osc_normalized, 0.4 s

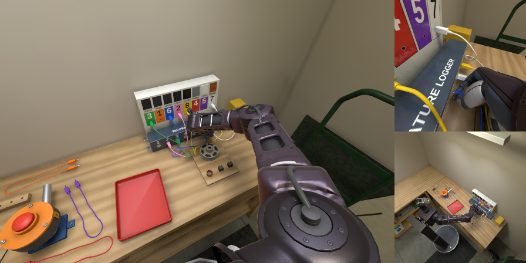R 559 -401 41, 48 -1 -88, -31 -94 -16, 0, tips 14 33 103, 13 52 105, 6 38 53, -9 36 47, -19 35 43. Base. Head -37 46. Camera 114 -23 638, 56 -43 -71, -60 -80 1

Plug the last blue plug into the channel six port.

[0.011, -0.010, 0.003, -0.004, -0.002, -0.007, 1.00, -0.005, -0.011, 0.006, -0.006, 0.003, 0.006, 0.000, 0.000, 0.000, 0.000, 0.000, 0.000, 0.000, 0.000, 0.000, 0.000, 0.000, 0.000, 0.000, 0.000]
